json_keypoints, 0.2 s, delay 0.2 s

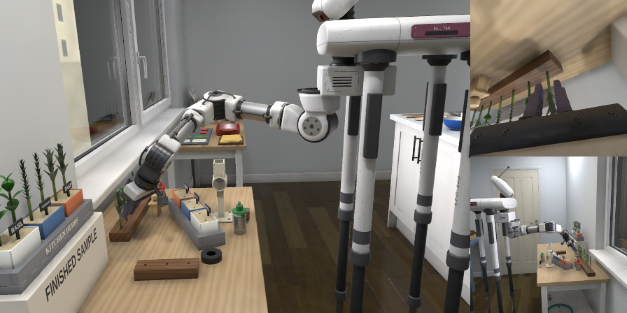R 807 194 92, 56 -15 -82, 26 96 1, 20. Base. Camera 320 1207 539, 15 -96 -25, -99 -15 -3
{"arm": {"points": [740.6, 211.8, 190.1, 802.1, 174.6, 91.9, 812.8, 213.5, 92.1]}, "base": [0.0, 0.0, 0.000]}

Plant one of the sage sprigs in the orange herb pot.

{"arm": {"points": [754.4, 207.6, 168.2, 815.6, 169.8, 70.0, 826.6, 208.5, 70.2]}, "base": [-0.2, -0.2, 0.000]}
